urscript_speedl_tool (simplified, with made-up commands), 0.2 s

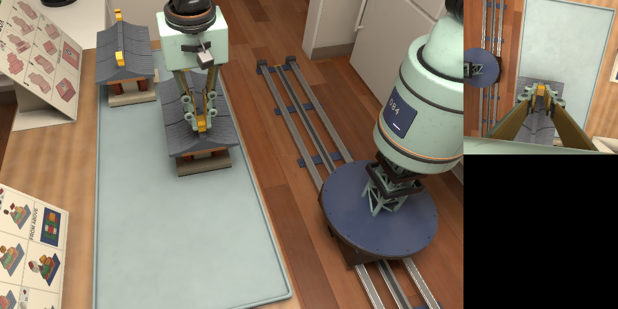R -74 552 578, 0 100 0, -97 0 -23, 17. Camera 771, 0 76 65, 100 0 0

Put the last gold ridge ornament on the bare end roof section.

speedl(in_tool([0.000, 0.006, 0.016, 0.00, 0.00, 0.04]), a=5)
rq_move(241)
